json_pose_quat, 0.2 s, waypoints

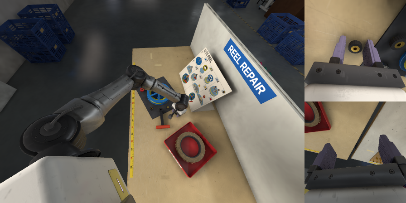R 400 -340 361, 0 0 -100, 0 -100 0, 94. L 541 186 16, 0 0 -100, 6 100 0, 39. Head 52 60. Camera 200 53 741, 30 39 -87, 79 -61 0
{"right": {"position": [0.400, -0.340, 0.361], "rotation": [0.000, 1.000, 0.000, 0.000], "gripper": 0.094}, "left": {"position": [0.541, 0.186, 0.016], "rotation": [0.001, 0.029, 1.000, 0.000], "gripper": 0.039}, "head": [0.916, 1.054]}

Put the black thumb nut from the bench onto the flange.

{"left": {"gripper": 0.000}, "head": [0.913, 1.053]}
